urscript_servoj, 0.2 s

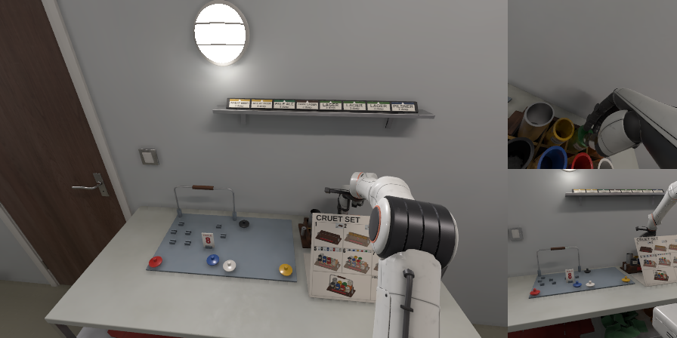R joints 14 40 77 -7 26 -9, 827 -178 123, 5 -4 -100, 97 -22 5, 3, tips 21 54 177, 33 78 177, 8 79 178, -15 61 79, -31 60 72. Torso joints 571. Base. Camera 32 163 784, 87 7 -49, 8 -100 0
servoj([0.2529, 0.6923, 1.3500, -0.1160, 0.4598, -0.1609])
rq_move(250)
set_thumb([0.021, 0.054, 0.177])
set_index([0.033, 0.078, 0.177])
set_middle([0.008, 0.079, 0.178])
set_ring([-0.015, 0.061, 0.079])
set_little([-0.031, 0.060, 0.072])
set_torso([0.571])
set_base([0.000, 0.000, 0.0000])

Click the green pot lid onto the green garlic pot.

servoj([0.2511, 0.6808, 1.3597, -0.1275, 0.4498, -0.1475])
rq_move(255)
set_thumb([0.022, 0.068, 0.173])
set_index([0.032, 0.073, 0.176])
set_middle([0.008, 0.073, 0.175])
set_little([-0.030, 0.059, 0.072])
set_base([0.000, 0.000, 0.0001])
